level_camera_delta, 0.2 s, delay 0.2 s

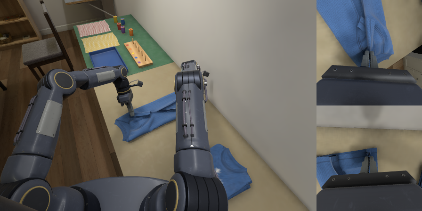R 207 751 679, 28 95 -16, 46 -28 -84, 3. L -150 729 583, 23 89 -39, 1 -41 -91, 3. Base. Camera 1559, -1 75 66, 100 2 0

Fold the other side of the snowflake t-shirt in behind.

R499505502498500499497 L498513503499506498497 B500500500
